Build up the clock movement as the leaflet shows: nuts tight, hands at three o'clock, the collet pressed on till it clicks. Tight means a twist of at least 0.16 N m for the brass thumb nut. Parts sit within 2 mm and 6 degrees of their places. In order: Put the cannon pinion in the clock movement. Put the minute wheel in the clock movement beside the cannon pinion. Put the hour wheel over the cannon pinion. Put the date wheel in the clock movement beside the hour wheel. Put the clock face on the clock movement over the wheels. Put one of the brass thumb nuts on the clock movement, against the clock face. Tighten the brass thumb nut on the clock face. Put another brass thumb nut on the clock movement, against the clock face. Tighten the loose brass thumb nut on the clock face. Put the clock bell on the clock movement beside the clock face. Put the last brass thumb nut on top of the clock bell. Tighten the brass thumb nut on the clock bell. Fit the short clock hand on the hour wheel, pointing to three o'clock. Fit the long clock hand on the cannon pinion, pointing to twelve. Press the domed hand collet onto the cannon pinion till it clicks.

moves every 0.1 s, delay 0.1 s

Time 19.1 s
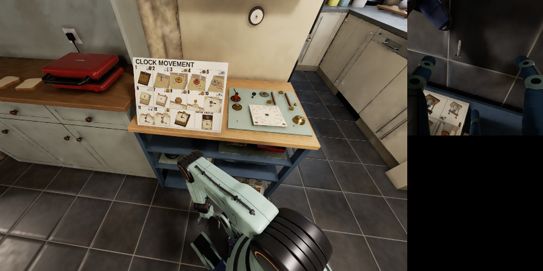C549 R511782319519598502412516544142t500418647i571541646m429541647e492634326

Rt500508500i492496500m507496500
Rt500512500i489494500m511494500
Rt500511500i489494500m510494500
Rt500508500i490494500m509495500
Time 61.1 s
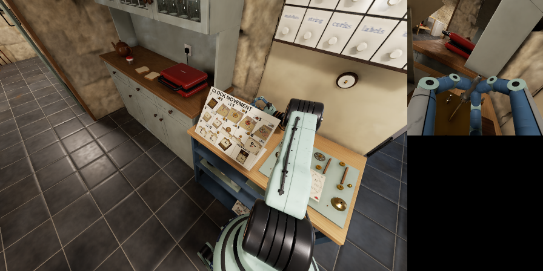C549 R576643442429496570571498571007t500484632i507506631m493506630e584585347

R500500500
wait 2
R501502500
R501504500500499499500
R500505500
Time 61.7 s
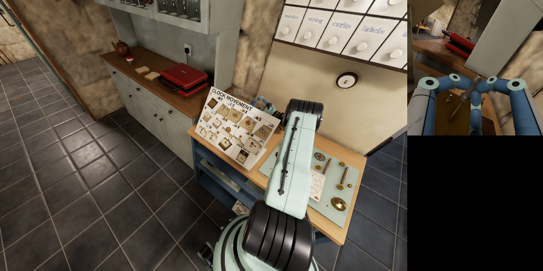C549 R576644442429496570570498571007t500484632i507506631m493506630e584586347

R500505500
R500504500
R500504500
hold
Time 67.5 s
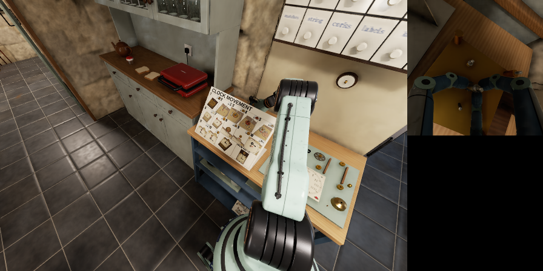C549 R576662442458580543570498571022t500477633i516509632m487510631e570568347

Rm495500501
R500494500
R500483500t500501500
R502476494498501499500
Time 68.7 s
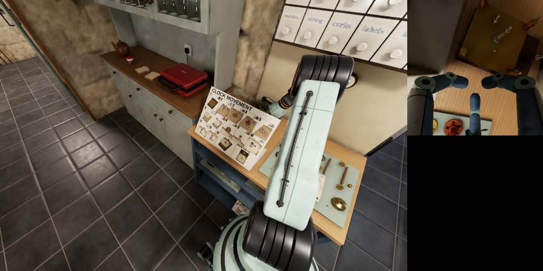C549 R595652410476594525584507554025t500479633i518510632m482510632e571544334

R530505456488509493500
R526507455488510492500
R521510453489510492500
R515512451489509492500
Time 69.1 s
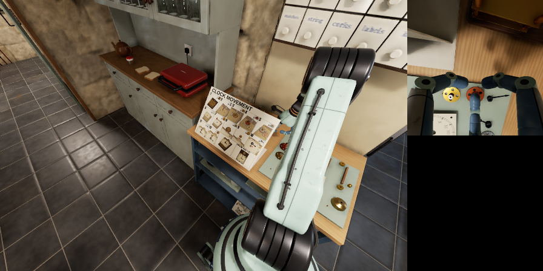C549 R607655390489599513592505540025t500479633i518510632m482510632e572539328

R511514449489509492500
R507516457491508493500
R504519470494506495500
R502516484497503497500
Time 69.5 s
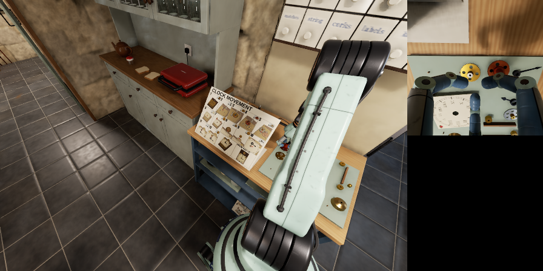C549 R611662371499600502596500528025t500479633i518510632m482510632e572536326

R500509493
hold
R500500500499500500500
hold
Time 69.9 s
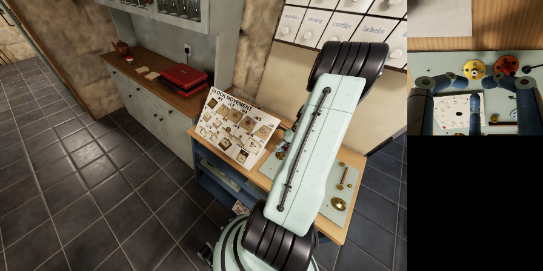C549 R611664369500600500596500527025t500479633i518510632m482510632e572537326

hold
Rt500498502i503502502m498501502
Rt500486510i514508511m487508511
Rt500463516i533519517m467519517
Rt500448512i545526512m454526512
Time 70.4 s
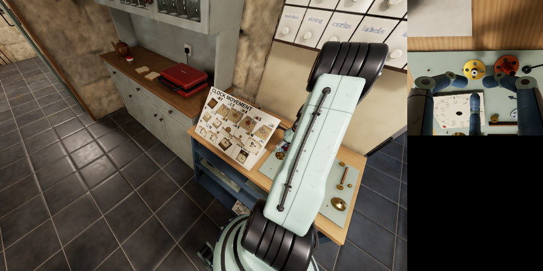C549 R611664369500600500596500527042t500471639i525515639m475514639e572537326

Rt500459504i540523503m460523503
Rt500474497
Rt500489497
hold
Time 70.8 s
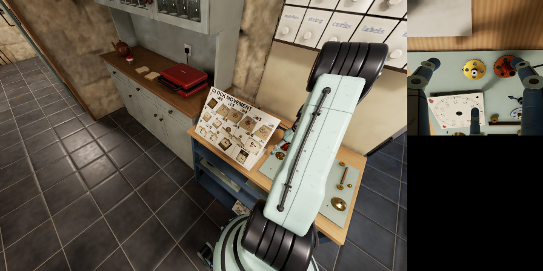C549 R611664370500600500596500527142t500422647i569540647m431540647e572537326

Rt500498500
hold
Rt500504501i496498500m504498500
Rt500513500i490494500m510494500
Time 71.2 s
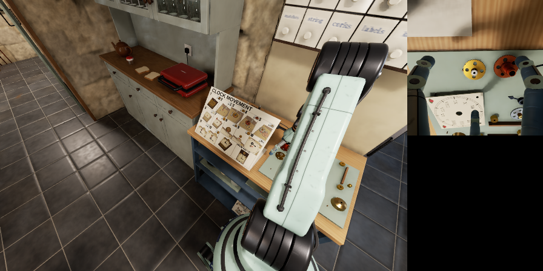C549 R611664370500600500596500527142t500419647i570540647m430540647e572537326

Ri490494500m510494500
Rt500509499i491495499m509495499
Rt500506500i491495500m509495500
Rt500505500i490494500m510495500
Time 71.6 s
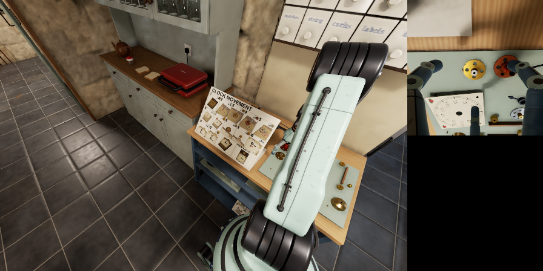C549 R611664370500600500596500527117t500433647i557533647m443533647e572537326

Rt500505500i490494500m510494500
Rt500506500i490494500m510494500
Rt500508500i490494500m510494500
Rt500508500i490494500m510494500
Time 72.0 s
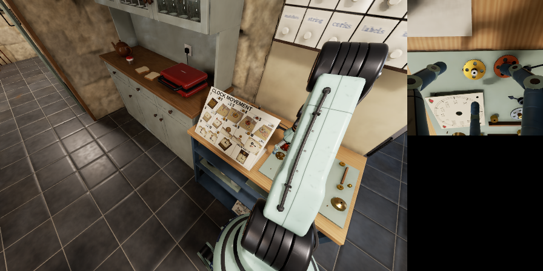C549 R611664370500600500596500527093t500440647i545526647m455526647e572537326

Rt500509500i490494500m510494500
Rt500509500i490494500m510494500
Rt500509500i489494500m511494500
Rt500511500i489494500m511494500
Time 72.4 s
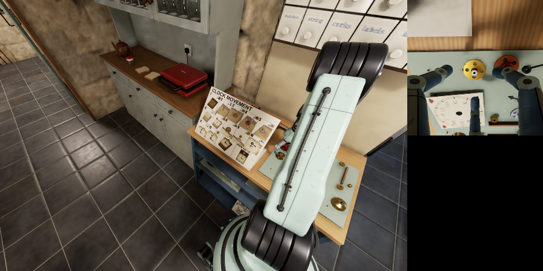C549 R611664370500600500596500527068t500451647i533519647m467519647e572537326

Rt500512500i489494500m511494500
Rt500512500i489494500m511494500
Rt500512500i495497500m505497500
Rt500513500i495497500m505497500
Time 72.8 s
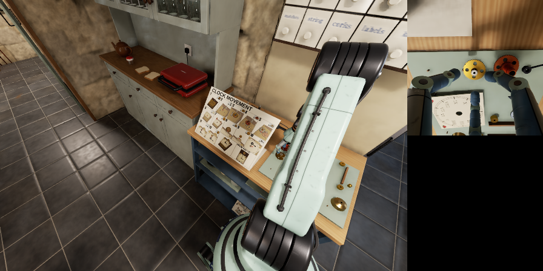C549 R611664370500600500596500527040t500466647i521513647m479512647e572537326

Rt500513500i497498500
Rt500504498i491495497m508495497
Rt500504500i498499500m502499500
Rt500506498i493496497m507496497
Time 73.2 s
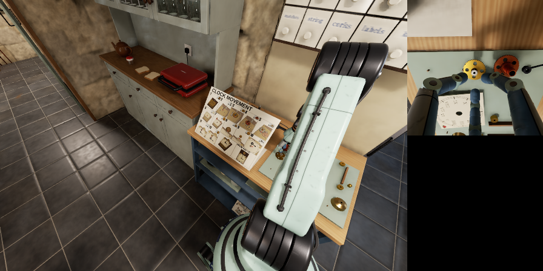C549 R611664370500600500596500527024t500476646i516509646m484509646e572537326

Rt500502501i503501501m498501501
Rt500501501
Rt500499501
hold
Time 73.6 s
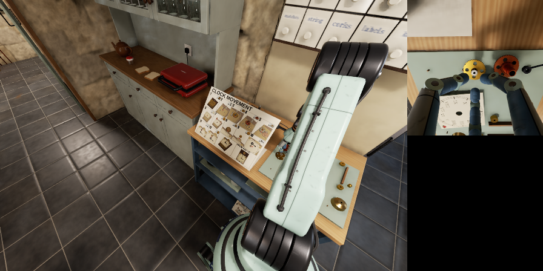C549 R611664370500600500596500527025t500479647i518510646m483510646e572537326

R500501500
R500508499
R500516499500501500500
R500520500
R500519500
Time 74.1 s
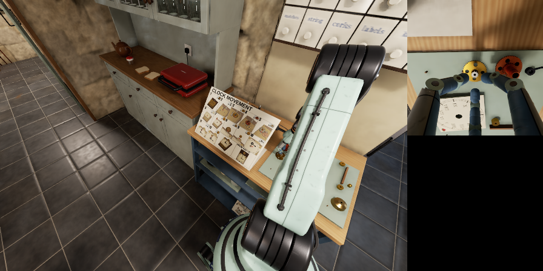C549 R611669369500600500596500527025t500479647i518510647m482510646e574540328

R500515500
R500510500
hold
R500501500
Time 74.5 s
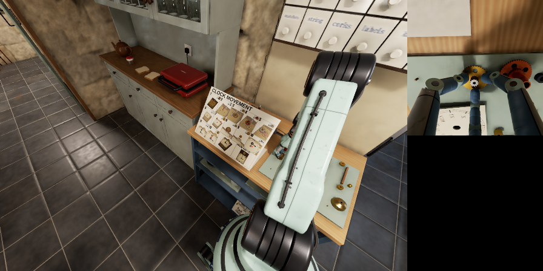C549 R611675369500600500596500527025t500479647i518510647m482510646e575543330

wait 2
Rt500505500i496498500m504498500
hold
Rt500505500i496498500m504498500
Rt500505500i496498500m504497500
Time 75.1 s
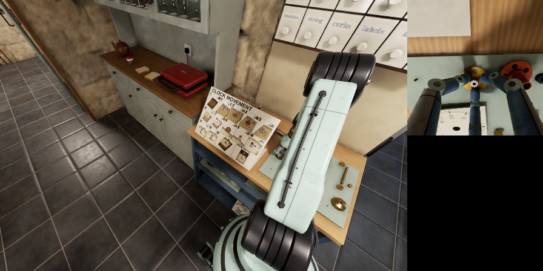C549 R611675369500600500596500527018t500483647i515509647m485509647e575543330

Rt500505500i496498500m504497500
Rt500501500i496498500m504497500
Rt500499500i495498500m505498500
Rt500502499i499499499m501500499
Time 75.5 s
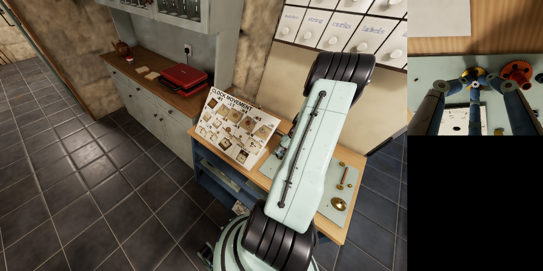C549 R611675369500600500596500527010t500486647i512507647m489506647e575543330

Rt500509496i491495494m509495494
Rt500516492i482490488m518490488
Rt500520489i476487483m523487483
R500499500i477487484
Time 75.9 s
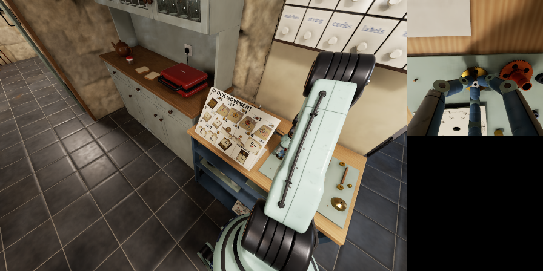C549 R611675369500600500596500527006t500489646i510506646m491505646e575543330

R500493500t500518490
R500486500i478486484
R500480500m523491485
R500477500i478484483m523493485
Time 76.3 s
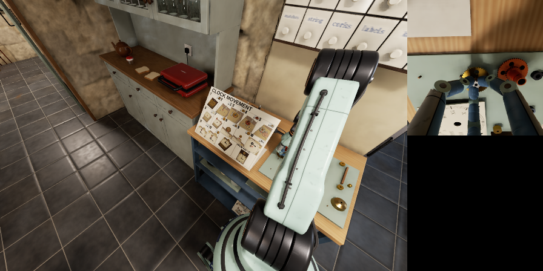C549 R611669369500600500596500527005t500490646i510508646m490502645e573540328

R500484500
Ri479485484
hold
R500500500m523494486
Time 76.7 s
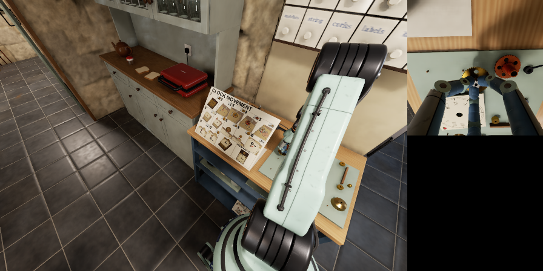C549 R611665369500600500596500527005t500490646i511507646m491503645e572537326

R500499501
R504494509503500499500
R509488520506500496500
R512482531509500494500
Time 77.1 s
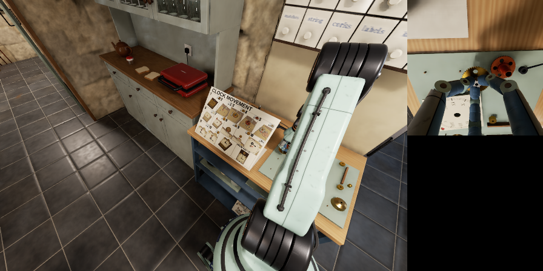C549 R613663374503600504596496526005t500491645i512507646m492505645e572537326

R512478539512500493500
R510476542513500493500
R505477543512500494500i475487483m521493486
R497478544511499495500
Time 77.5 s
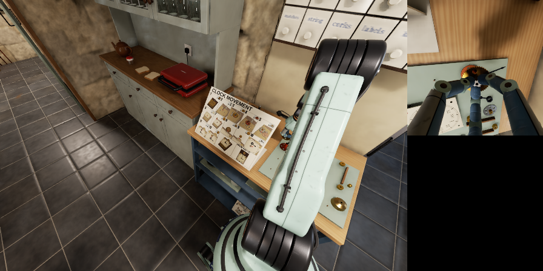C549 R617653392512597522595482525005t500491645i513506646m493505645e569535326

R488480543510499496500
R476485539506499499500
R467489534503499502500
R463492532499500503500
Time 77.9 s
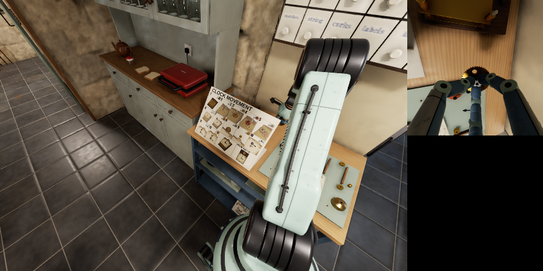C549 R607646410514594531595478524005t500492645i513506647m493506645e563536329

R461492533496500504500t501515491i474488482m521492487
R463493534492499506500
R466494534488499507500
R471498532485499507500
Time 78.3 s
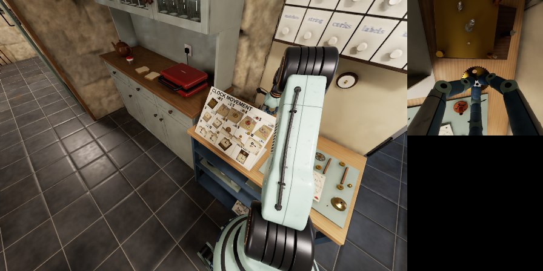C549 R591642425506598519596489526005t500492645i513507647m493506645e559545338

R474503530485499507500
R483513520489500505500t501515491i473488482
R490522510494500503500
R497524504498500502500t501514491
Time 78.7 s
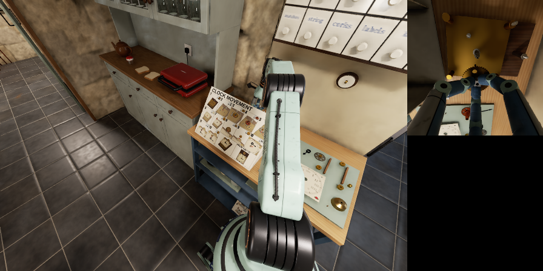C549 R582648433499600502596501528005t500492645i512507647m493506645e560567350

R499522501t501514491
R500514500t501514492
Rt501513492i473488481
Rt501513492
